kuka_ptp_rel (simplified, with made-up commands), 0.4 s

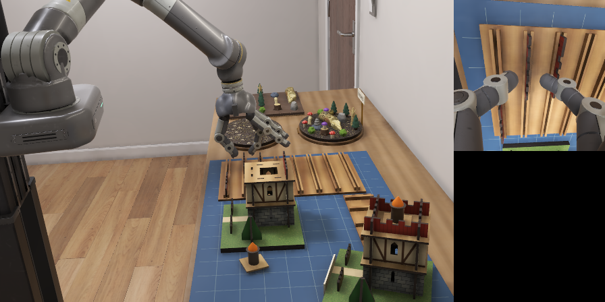R joints -71 62 -58 114 60 55 -37, 525 193 75, 8 -2 -100, 99 -14 8, 28, tips 0 -27 175, 30 124 157, 0 24 178, -30 123 158. Torso joints 857. Base. Camera 357 -1173 624, 8 92 -37, 99 -12 -8

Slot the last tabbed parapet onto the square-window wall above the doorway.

PTP_REL {A1 0.14, A2 0.36, A3 0.30, A4 -0.03, A5 0.59, A6 -0.21, A7 -0.25}
GRIP(27.8)
